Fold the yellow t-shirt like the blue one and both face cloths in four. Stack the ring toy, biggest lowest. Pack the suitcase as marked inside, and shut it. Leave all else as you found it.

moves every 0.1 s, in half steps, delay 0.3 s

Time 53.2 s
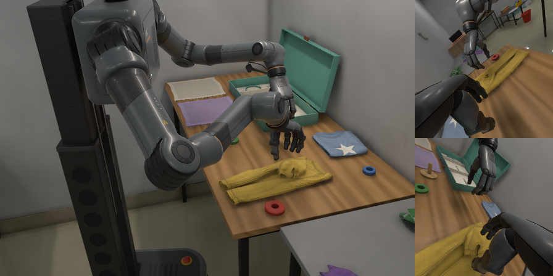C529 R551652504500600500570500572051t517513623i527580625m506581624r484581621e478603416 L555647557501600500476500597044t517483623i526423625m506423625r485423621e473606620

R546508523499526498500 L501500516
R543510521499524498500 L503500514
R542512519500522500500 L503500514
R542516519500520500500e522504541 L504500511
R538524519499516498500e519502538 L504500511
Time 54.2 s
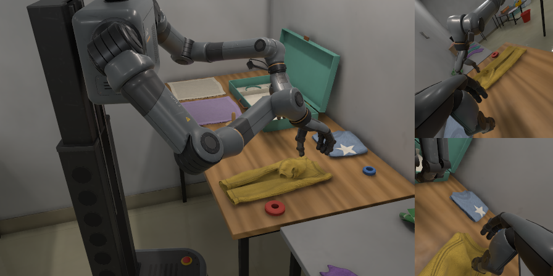C529 R576660515500600499594501534051t517513623i527580625m506581624r484581621e491611442 L557647565501600500476500597044t517483623i526423625m506423625r485423621e472605622

hold
hold
R497506499t500503500i500499500r500497500
R497512497501500502500t500511499i500495500m500497500
R494518496499500504500t500503500i500498500m500498500r500498500
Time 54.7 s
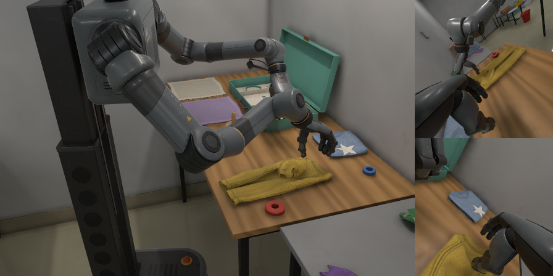C529 R576660515500600499594500534051t517513623i527580625m506581624r484581621e491611442 L557647565501600500476500597044t517483623i526423625m506423625r485423621e472605622

R494520496499500504500t500508500i500496500m500497500r500499500
R495524497499500504500t500497500i500500501r500499500
R495526497497500505500t500497500i500500501
R497526499i500501500
R500524500
